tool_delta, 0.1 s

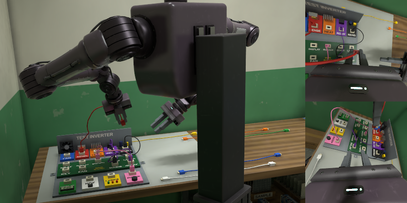R -7 436 1364, -78 61 -14, -40 -32 86, 30. L -149 399 1378, 13 86 49, 95 -24 17, 17. Base. Camera 1442, -1 23 97, 100 5 0

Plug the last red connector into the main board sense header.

R494485502506491468500 L503460525518501506483 B500500500
